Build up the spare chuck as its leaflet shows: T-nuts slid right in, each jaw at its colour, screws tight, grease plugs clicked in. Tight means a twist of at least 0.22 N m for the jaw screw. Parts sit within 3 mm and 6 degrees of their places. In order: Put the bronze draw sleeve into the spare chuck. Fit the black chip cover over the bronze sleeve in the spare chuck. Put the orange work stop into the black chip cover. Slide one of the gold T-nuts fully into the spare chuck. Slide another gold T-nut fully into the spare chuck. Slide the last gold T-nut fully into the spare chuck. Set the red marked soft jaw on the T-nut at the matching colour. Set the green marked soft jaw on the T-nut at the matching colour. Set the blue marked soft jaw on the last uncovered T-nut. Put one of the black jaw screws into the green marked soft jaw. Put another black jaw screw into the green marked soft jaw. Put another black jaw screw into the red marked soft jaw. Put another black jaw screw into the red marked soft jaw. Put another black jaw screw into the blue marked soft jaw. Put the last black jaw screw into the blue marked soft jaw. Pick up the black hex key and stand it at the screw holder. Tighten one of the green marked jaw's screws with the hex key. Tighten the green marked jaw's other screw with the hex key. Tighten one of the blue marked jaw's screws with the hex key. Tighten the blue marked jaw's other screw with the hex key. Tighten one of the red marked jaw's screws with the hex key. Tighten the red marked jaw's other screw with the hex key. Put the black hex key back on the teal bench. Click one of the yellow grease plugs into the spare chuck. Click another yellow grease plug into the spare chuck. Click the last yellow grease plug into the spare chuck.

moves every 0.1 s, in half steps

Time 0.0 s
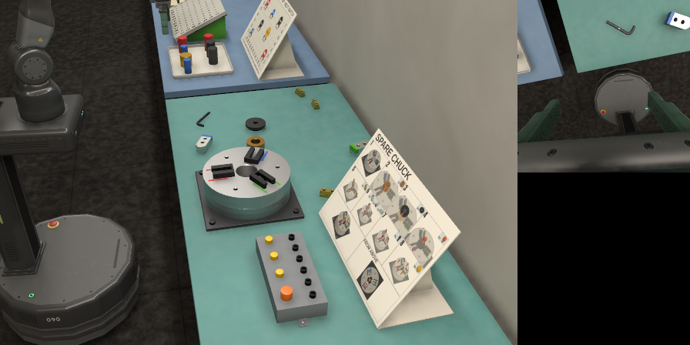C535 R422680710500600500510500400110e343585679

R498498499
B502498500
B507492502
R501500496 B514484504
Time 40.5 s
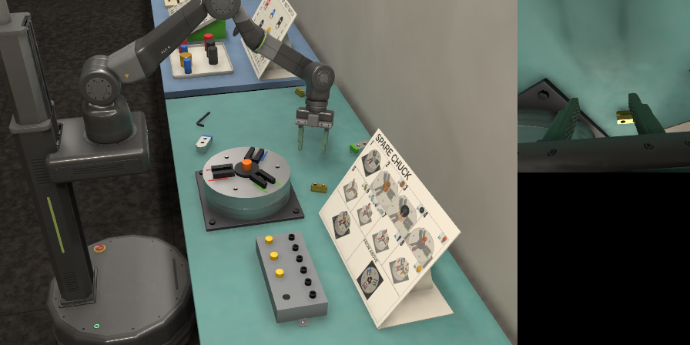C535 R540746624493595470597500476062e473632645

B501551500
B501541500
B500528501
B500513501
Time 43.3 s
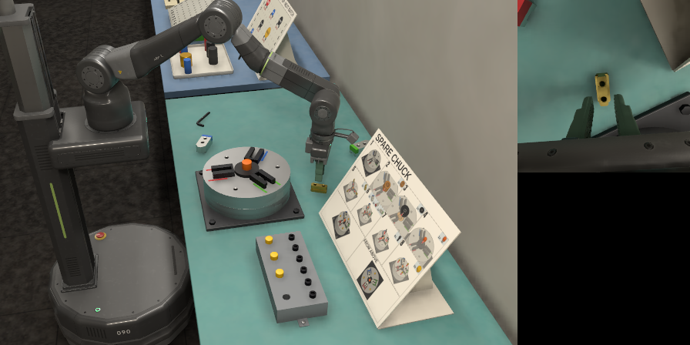C535 R545749592500600500476500403026e473642627

R499510502
R499524502
R499530502
R499528502
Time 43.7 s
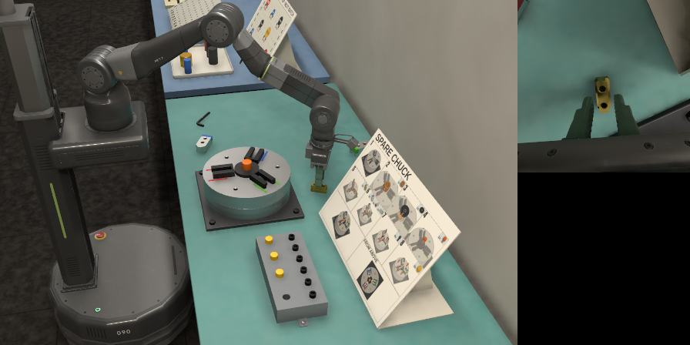C535 R545754592500600500477500403026e475645627

R499520502501502498500
R497514503
R497506501
hold
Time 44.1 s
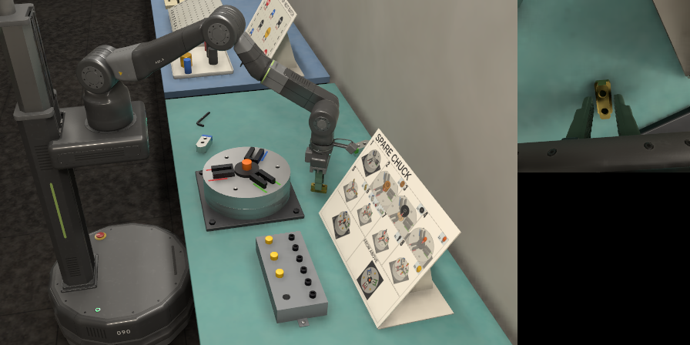C535 R545757593500600500476500403026e475647627

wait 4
R497496501
hold
hold
hold
R497498503500500500474
hold
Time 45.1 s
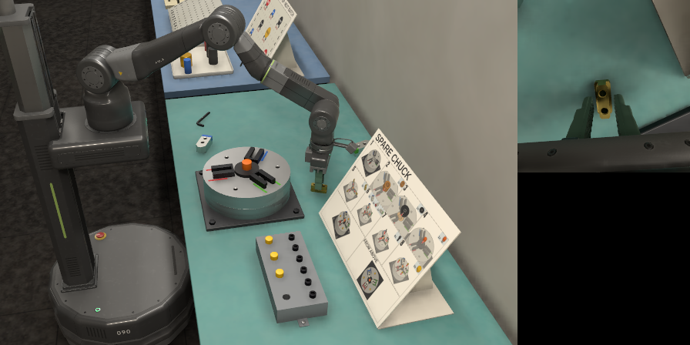C535 R545757593500600500476500403026e475647627

hold
hold
hold
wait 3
R498482499
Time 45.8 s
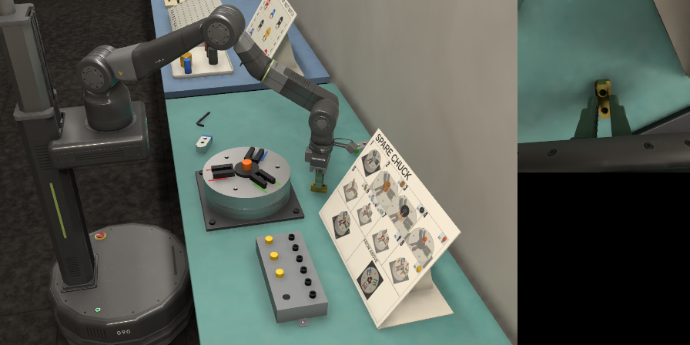C535 R545757593500600501476501403014e475647627

R496464499
R491436495498502499500
R483414488500508500500
R467404472500518500500
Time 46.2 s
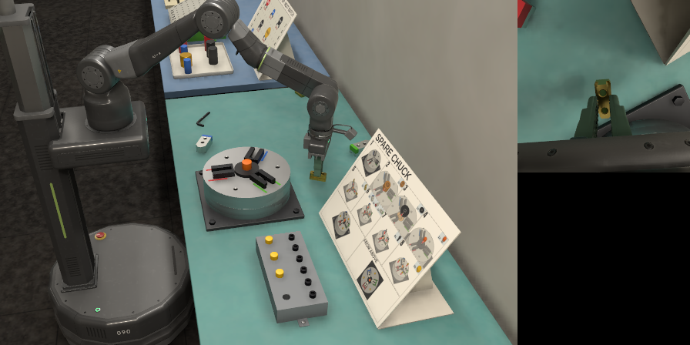C535 R543742591501600500472500404014e471639627

R449412456500526500500
R433432442500534500500
R419450431500540500500
R415462426499544502500
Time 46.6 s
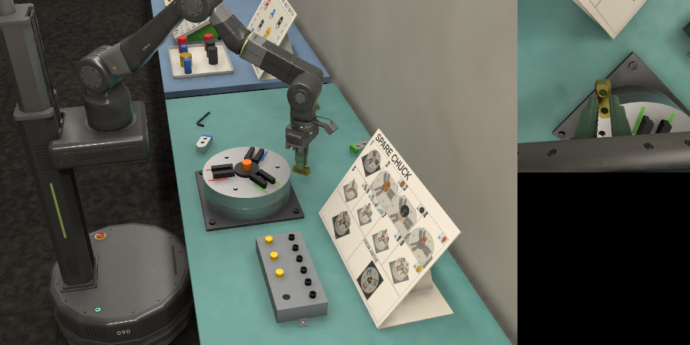C535 R527729577501600500447500415014e461625621

R415468426499544502500
R426480438500538500500
R440492451500530500500
R463510471500518500500
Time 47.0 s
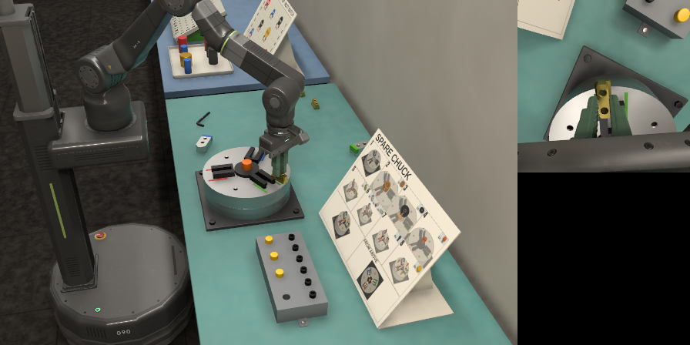C535 R513726564500600500427500432014e452618614

R484522486500508500500
R494516498
R497504501
hold
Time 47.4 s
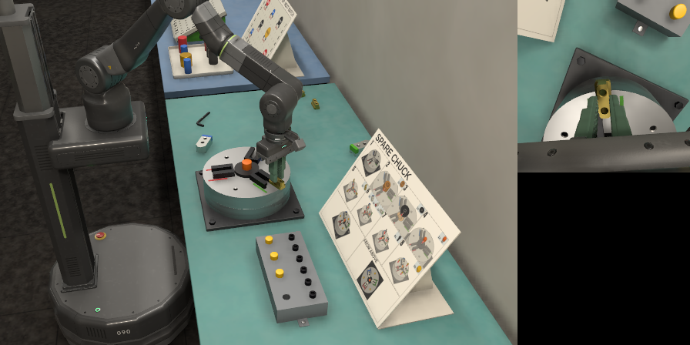C535 R512730563500600500426500433014e452620613

hold
R497512501
R496524501
R496524501
R494514504
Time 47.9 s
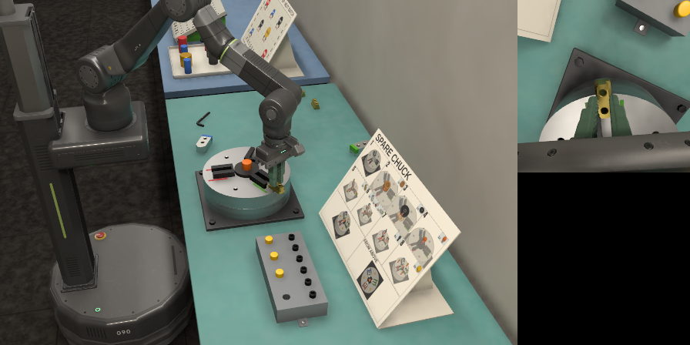C535 R512734563500600500426500433014e453621612

R491506510
R487500515
R480500523
R474500527
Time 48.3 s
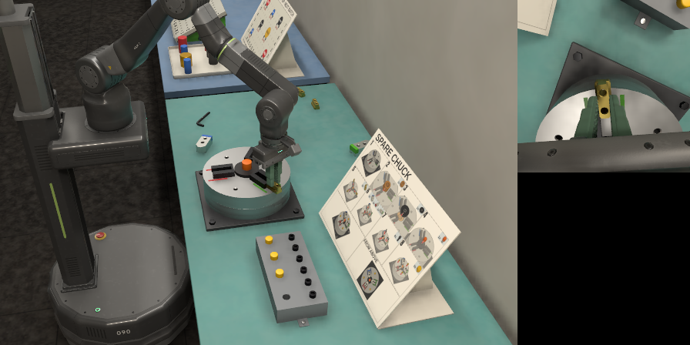C535 R510735566501600500426501433014e452619613

R472500529
R472500529
R474500527
R477500526
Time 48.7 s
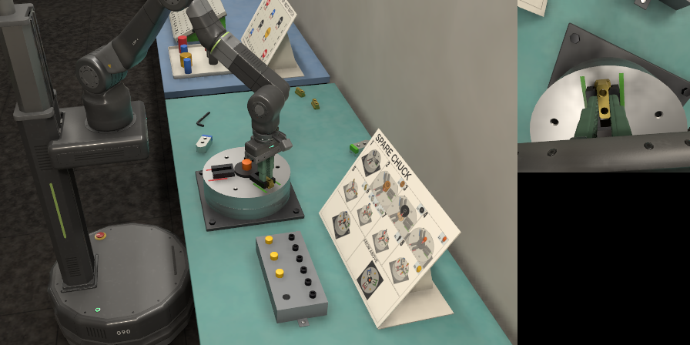C535 R504735572501600500426501433014e450615616

R481500519
R487500513
hold
R495500503
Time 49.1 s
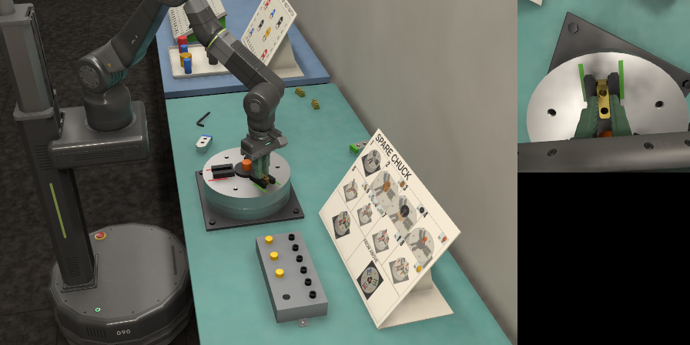C535 R502735574501600500426501433014e448613618

hold
R495500503500500500500
hold
R495500503500500500510
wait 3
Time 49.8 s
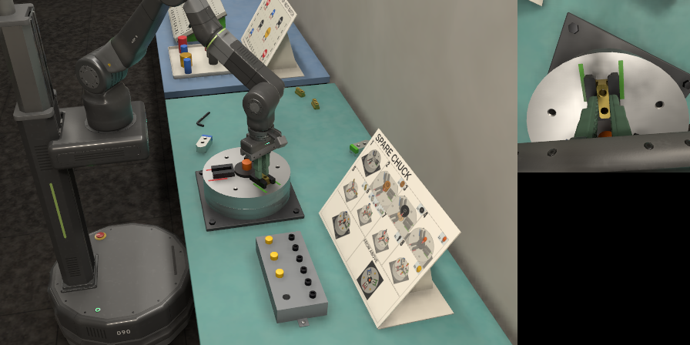C535 R502735574501600500426501433015e448613618

hold
hold
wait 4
R499496502
R499482504
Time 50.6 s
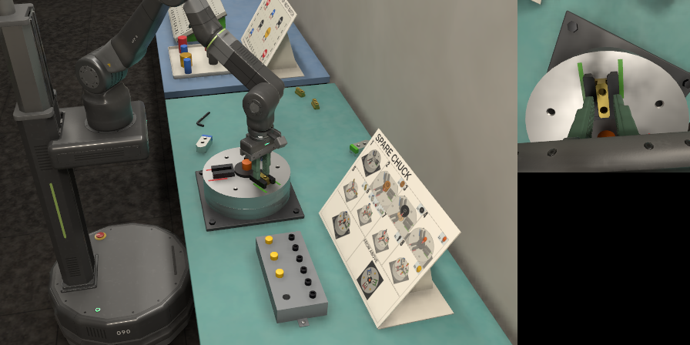C535 R502735575501600500426501433024e448613618

R501468511
R509468537500504500500
R520478566500506500503
R530494594500508500500
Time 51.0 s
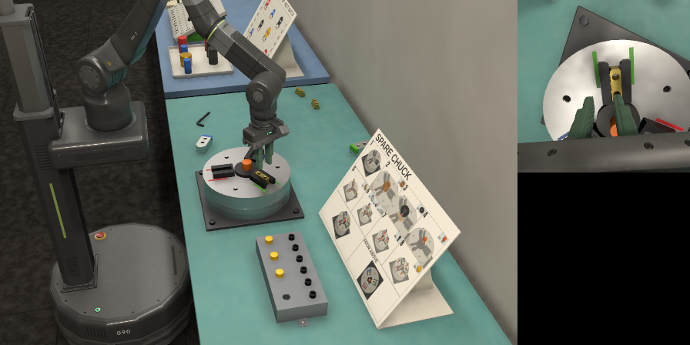C535 R504729582501600500424501435024e447610623

R535506611500512500500
R537510617500512500500
R537510619500512500500
R537510619503512499500
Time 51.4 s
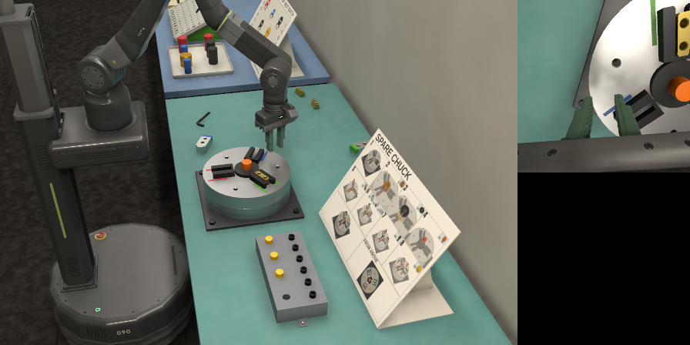C535 R513731606500600499419500442027e451610636

R537512617503512499500
R537512617500512500500
R537512619500512500500
R537510619501512498500
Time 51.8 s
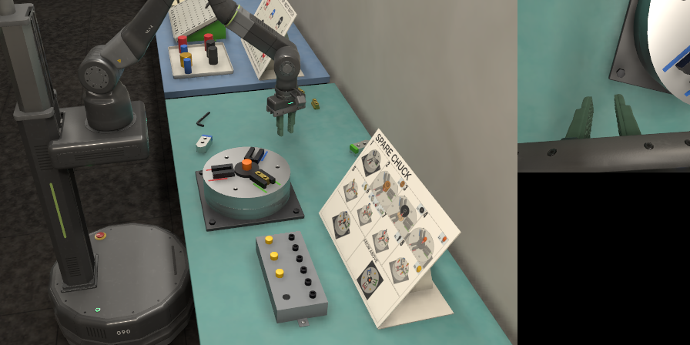C535 R521734632500600500414500450027e455613650

R537510617503512499500
R538510616502512501500
R538510616500512500500
R537512617500512500500
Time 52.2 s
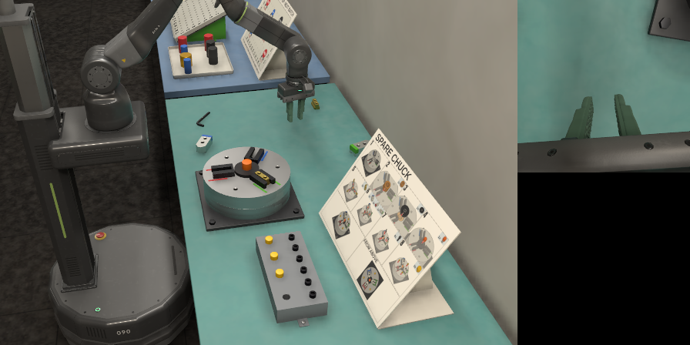C535 R530737657500600500409500458027e459618663

R535512617501512498500
R535510617501512498500
R537510617503512499500
R538512616502512501500
